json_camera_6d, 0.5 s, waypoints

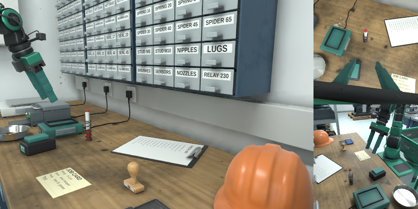R -392 -27 893, 26 83 49, 74 16 -66, 64. Camera 347, 0 -98 -18
{"arm": {"position": [-0.392, -0.027, 0.893], "rotation": [0.627, -0.532, 0.569, 0.735, 0.161, -0.658], "gripper": 0.064}}

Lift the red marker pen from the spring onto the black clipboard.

{"arm": {"position": [-0.325, 0.006, 0.988], "rotation": [0.349, -0.849, 0.396, 0.841, 0.097, -0.532], "gripper": 0.064}}
